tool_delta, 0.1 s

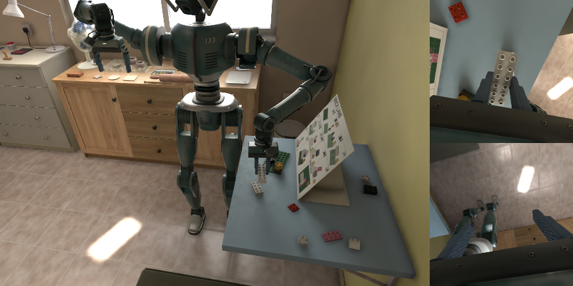R -419 415 1120, 0 100 0, -98 0 20, 110. L 152 768 875, -1 99 -14, -100 0 8, 30. Base. Camera 862, -3 58 81, 100 4 0

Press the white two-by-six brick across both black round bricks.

R500500500500500500500 L450483492499500510470 B500500500
